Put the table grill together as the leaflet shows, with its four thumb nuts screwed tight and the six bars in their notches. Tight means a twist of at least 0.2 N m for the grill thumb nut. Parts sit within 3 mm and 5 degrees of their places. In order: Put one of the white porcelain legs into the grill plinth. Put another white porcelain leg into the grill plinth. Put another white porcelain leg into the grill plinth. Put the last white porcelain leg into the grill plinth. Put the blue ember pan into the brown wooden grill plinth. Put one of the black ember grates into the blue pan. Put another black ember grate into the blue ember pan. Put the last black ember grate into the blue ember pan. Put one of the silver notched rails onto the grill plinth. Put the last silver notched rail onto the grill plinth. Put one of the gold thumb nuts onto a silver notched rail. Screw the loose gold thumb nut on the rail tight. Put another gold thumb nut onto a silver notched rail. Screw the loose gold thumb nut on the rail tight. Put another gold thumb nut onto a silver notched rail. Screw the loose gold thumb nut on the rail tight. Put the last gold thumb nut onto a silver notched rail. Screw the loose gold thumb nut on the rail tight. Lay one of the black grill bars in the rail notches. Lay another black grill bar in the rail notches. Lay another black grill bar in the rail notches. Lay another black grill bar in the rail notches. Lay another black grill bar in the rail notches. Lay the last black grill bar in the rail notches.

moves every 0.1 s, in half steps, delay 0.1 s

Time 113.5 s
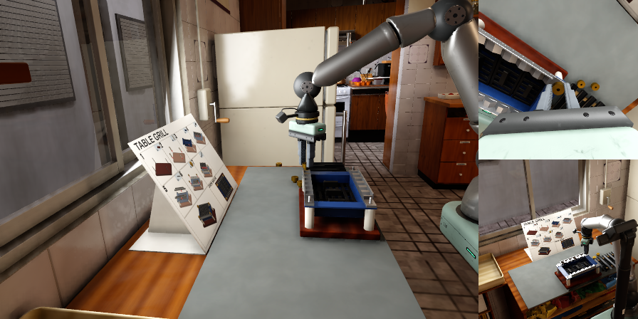C516 R548574473500600500459500591023e628479453

R502502498500608500500
R502502498500606500500
R502502498500606498500
R502502498500608498500
R502502498500606500500
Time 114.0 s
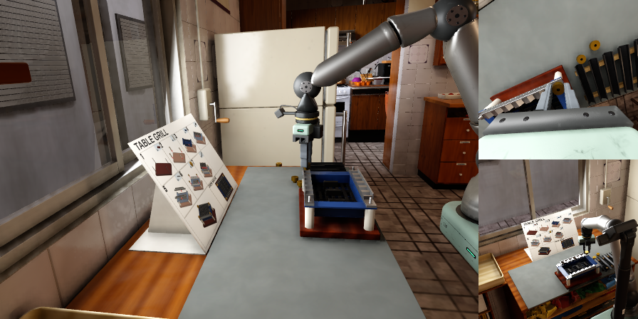C516 R548574473500600500558500582023e627479449

R500502498500606500500
R500502498500608500500
R500502498500608500500
R500502498500606500500
R500502498500606500500
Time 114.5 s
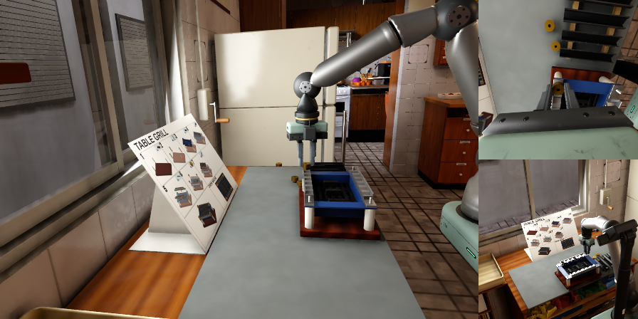C516 R548574473500600500600500492023e626479445

R500502498500606500500
R500502498500606500500
R498502498500608500500
R498502498500600500500
R498502498500560500500
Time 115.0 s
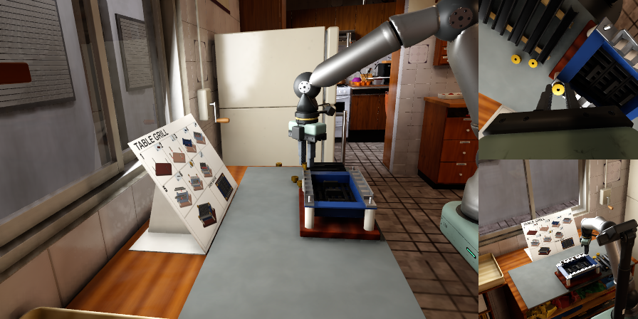C516 R548574473500600500544500410023e624479440

R498502498500520500500
hold
hold
R498502500500494500515
R498500500500484500506
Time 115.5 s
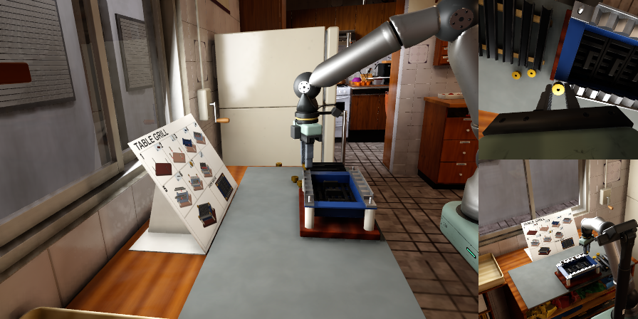C516 R548574473500600500518500402023e624480439

R500498500500450500500
R502498500500416500500
R500498500500402500500
R500498500498398500500
R500500500498398500500
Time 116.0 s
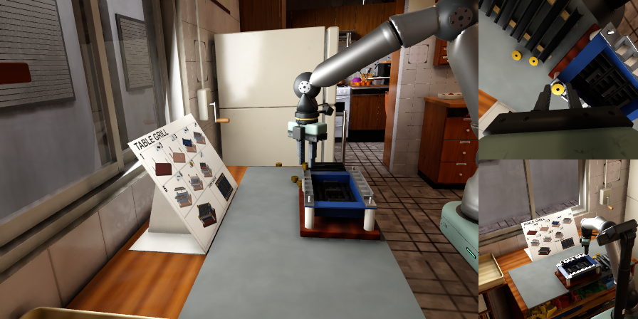C516 R548574472500600500568500426029e625479441

R500500500500400500500
R500500500500400500500
R500500500498398500500
R500500500498400500500
R500500500500400502500
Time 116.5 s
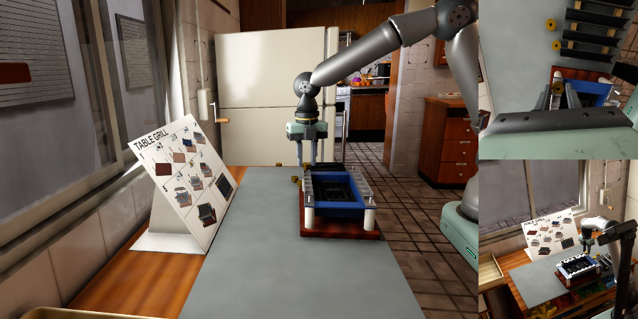C516 R548574472501600500599499515029e626479446

R500500500500400502500
R500500500500398500500
R500500500500400500500
R500500500500400500500
R500500502500398500500
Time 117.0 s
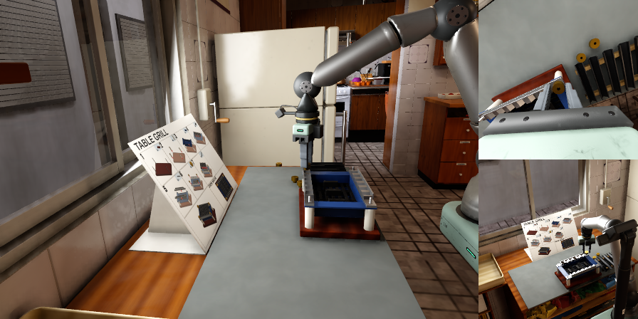C516 R548574472500600500543500590029e627478449

R500500500500398500500
R500500500500400500500
R500500500500400500500
R500500500500398500500
R500500500500398500500
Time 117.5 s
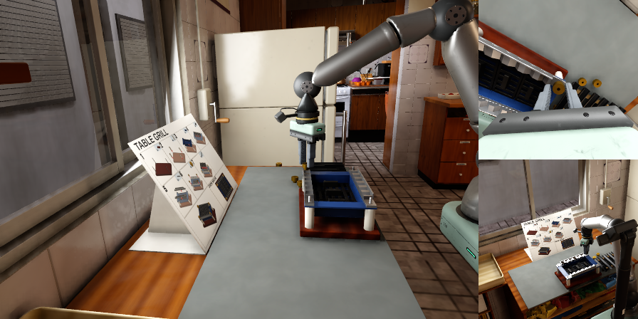C516 R548574473500600500449500586029e628479453

R500500500500400500500
R500500500498400500500
R500500500498400500500
R500500500500400500500
R500500500500400500500
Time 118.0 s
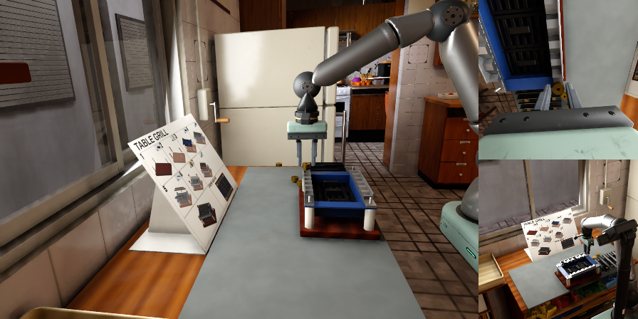C516 R548574473500600500400500506029e629479457

R500500500500400500500
R500500500500400502500e507504524
R500500500500406502500
R500500502500442500500
R500500500500480500500
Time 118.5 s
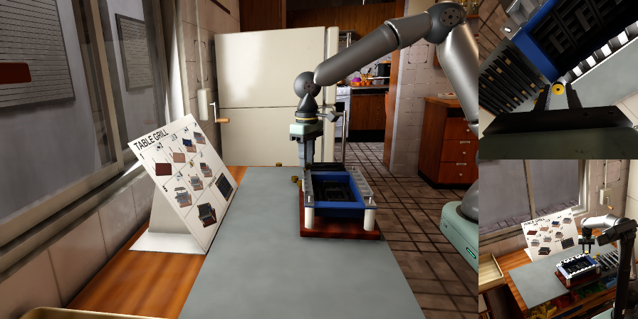C516 R548574473500600500437500422029e631480463

hold
hold
R500502498500506500485
R500502498500516500500
R500500500500550500500
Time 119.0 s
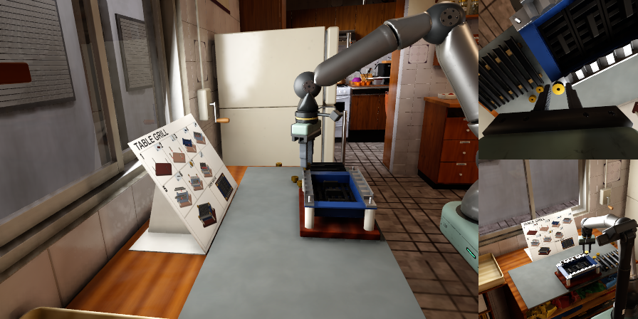C516 R548574473500600500443500418023e631480463

R500500500500586500500
R500500500500602500500
R500500500500604500500
R500500500500604500500
R500500500500606500500
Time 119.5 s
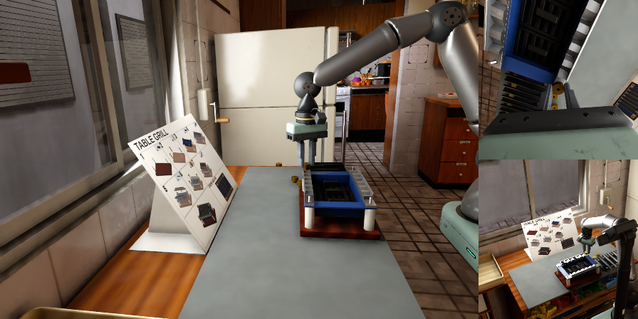C516 R548574473500600500402500480023e630479459

R500500500500606498500
R500500500500604498500
R500500500500604500500
R500500500500606500500
R502500500500606500500
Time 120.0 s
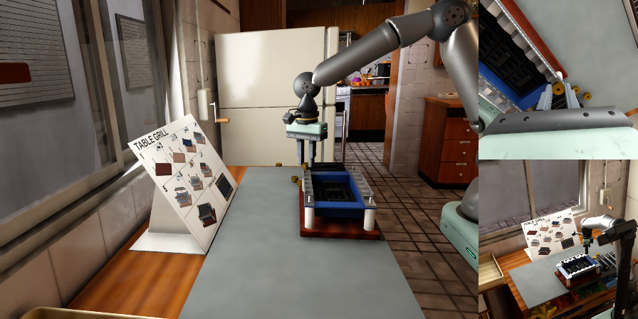C516 R548574473500600500432500573023e629479455

R502500500500604500500
R502500500500604498500
R502500498500606498500
R502500498500606500500
R500500498500604500500
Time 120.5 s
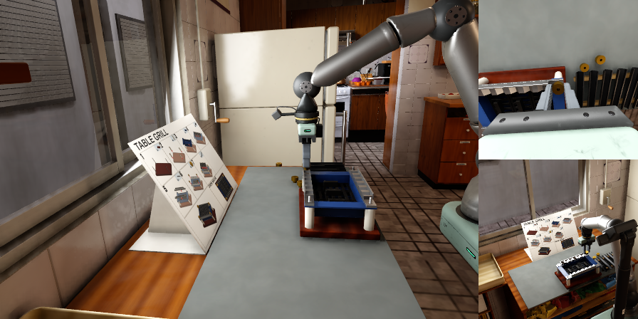C516 R548574473500600500526500596023e627479450

R500500498500604498500
R500500498500604498500
R500500498500606500500
R500500498500606500500
R500500498500604500500
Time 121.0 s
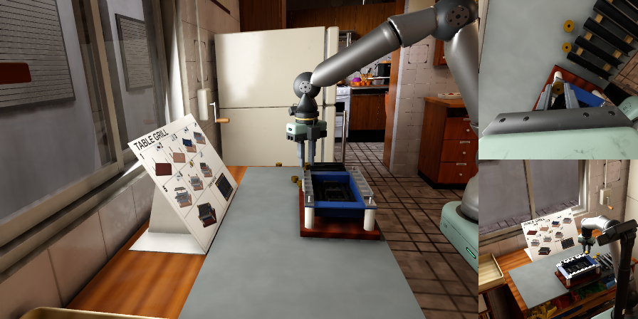C516 R548574473500600500596500529023e626479446

R500500498500604500500
R500500498500604500500
R500500498500606500500
R500500498500606500500
R500502498500604500500
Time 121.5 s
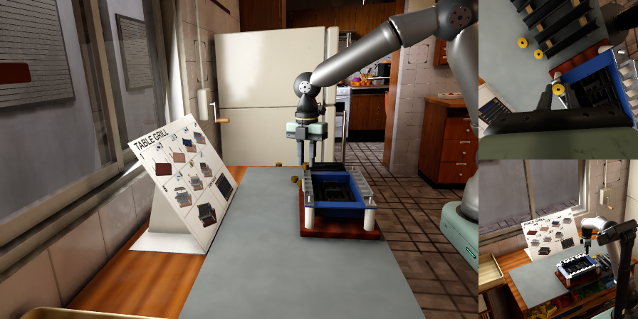C516 R548574473500600500575500434023e625479442

R500502498500604500500
R500502498500598498500
R500500498500560498500
R500500500500520500500
hold
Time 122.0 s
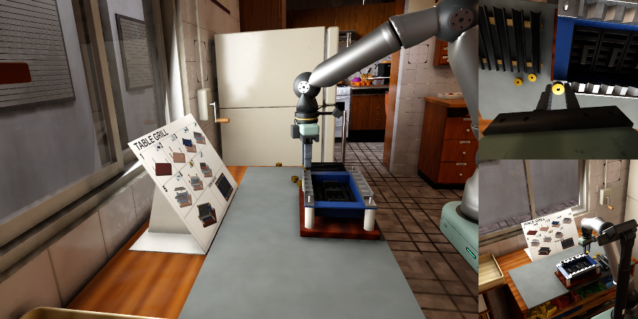C516 R548574473500600500498500400023e623480438

hold
R498500498500496500515
R498500498500486500506
R500498500500450500500
R500498502500416500500
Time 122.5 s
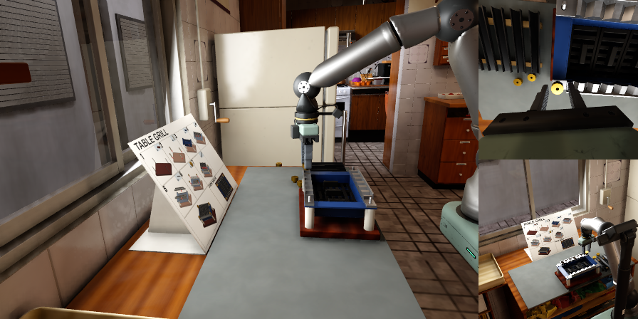C516 R548574472500600500502500400038e623480438

R500498502500402500500
R500498500500398500500
R500498500498400500500
R500500500498400500500
R500502500500398500500
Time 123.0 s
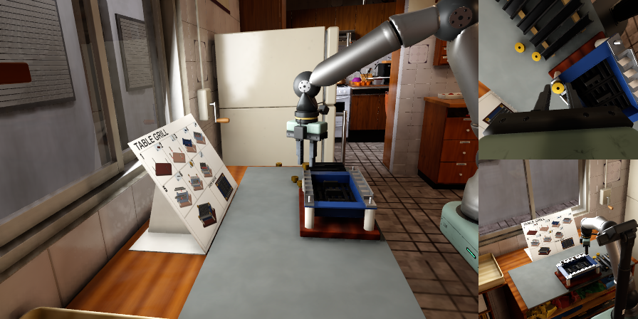C516 R548573472500600500579500439029e625479442

R500500500500400500500
R500500500498400500500
R500500500498400500500
R500500500500398500500
R500500500500398502500
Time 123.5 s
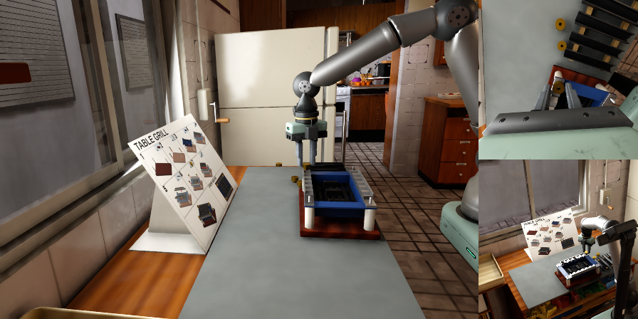C516 R548574473501600500595499532029e626479446

R500500500500400500500
R500500500500400500500
R500500500500400500500
R502500500500400500500
R500500500498398500500
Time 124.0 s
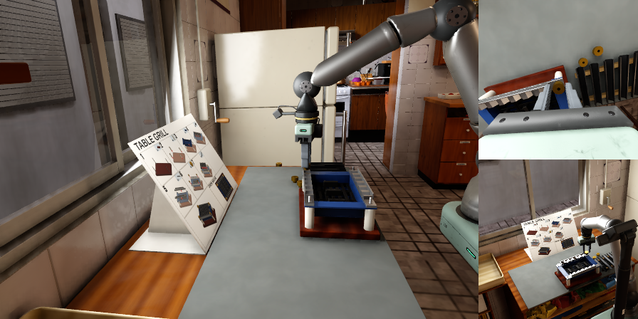C516 R548574473500600500527500596029e627479450

R500500500498398500500
R500500500500400500500
R500500498500400500500
R500500500500400500500
R500500502500400500500
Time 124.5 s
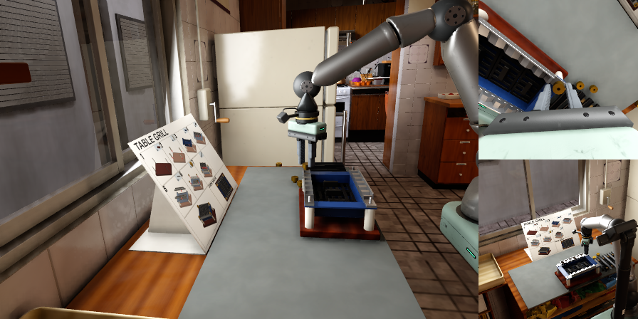C516 R548574472500600500435500576029e628479454

R500500500500398500500
R500500500498398500500
R500500500498400500500
R500500500500400502500
R500500500500400502500
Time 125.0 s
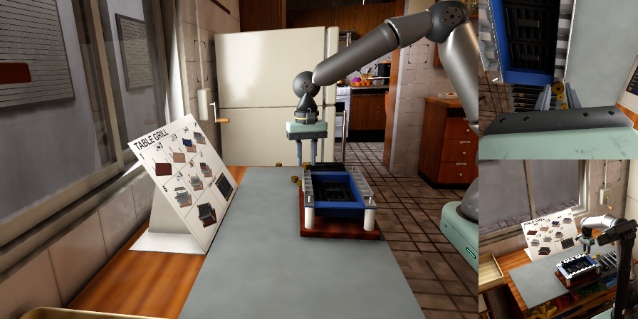C516 R548574473501600500401501489029e629479458

R500500500500406500500
R500502500500442500500
R500500500
hold
R500500500500500500500
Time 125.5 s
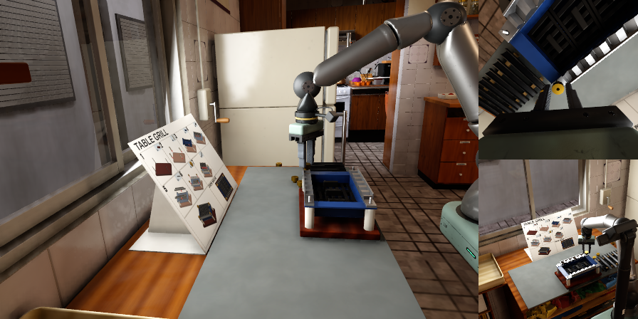C516 R548574472500600500427500431029e630480461

hold
R500500500500502500485
R498500500500504500500
R500500500500514500500
R498500500500548500500
R498500500500584500500
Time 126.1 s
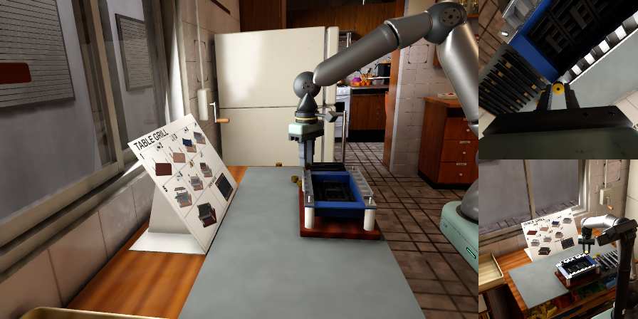C516 R548574473500600500424500435023e630480461

R498500500500600500500
R498500500500602500500
R498500500500602500500
R500500500502602500500
R500500500502602500500
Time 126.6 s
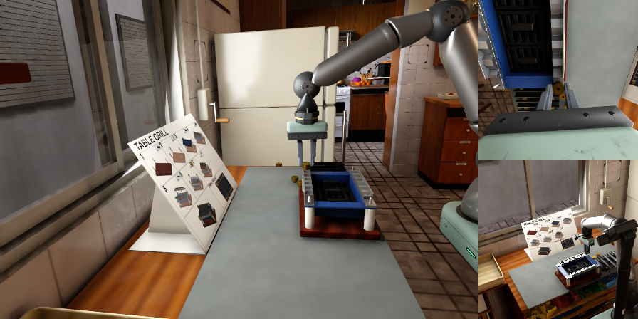C516 R548574473500600499402500519023e629479457

R500500500500600500500
R500500500500600500500
R500500500500602500500
R500500498500602500500
R500500498500602500500
